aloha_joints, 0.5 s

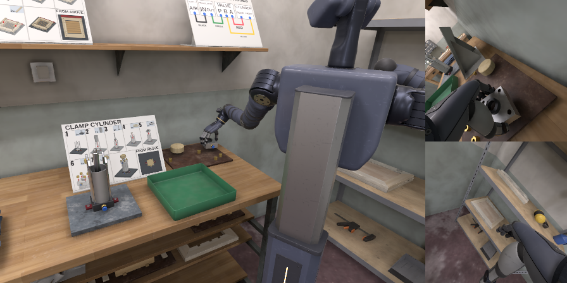R joints 84 33 -69 116 -124 102 -104, 522 -92 368, 0 0 -100, 100 -7 0, 96, tips 15 -12 123, 21 106 124, 4 106 125, -13 107 122, -28 104 102. L joints 45 25 50 40 -57 -91 96, 410 686 60, 0 0 -100, 83 -56 0, 70, tips 16 -8 125, 21 -95 127, 3 -92 125, -13 -92 122, -28 -93 108. Torso joints 808. Camera -823 -129 647, 78 50 -37, 55 -83 4
[0.787, 0.441, 0.871, 0.694, -1.000, -1.586, 1.676, 0.73, 0.016, -0.008, 0.125, 0.021, -0.095, 0.127, 0.003, -0.092, 0.125, -0.013, -0.092, 0.122, -0.028, -0.093, 0.108, 1.474, 0.584, -1.212, 2.021, -2.172, 1.775, -1.817, 1.00, 0.015, -0.012, 0.123, 0.021, 0.106, 0.124, 0.004, 0.106, 0.125, -0.013, 0.107, 0.122, -0.028, 0.104, 0.102, 0.808]

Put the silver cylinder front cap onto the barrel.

[0.631, 0.397, 0.902, 1.283, -0.936, -1.748, 1.166, 0.57, 0.017, -0.048, 0.116, 0.021, -0.078, 0.129, 0.004, -0.076, 0.123, -0.013, -0.086, 0.122, -0.027, -0.093, 0.108, 1.473, 0.586, -1.211, 2.024, -2.172, 1.774, -1.817, 1.00, 0.015, -0.012, 0.123, 0.021, 0.106, 0.124, 0.004, 0.106, 0.125, -0.013, 0.107, 0.122, -0.028, 0.104, 0.102, 0.808]
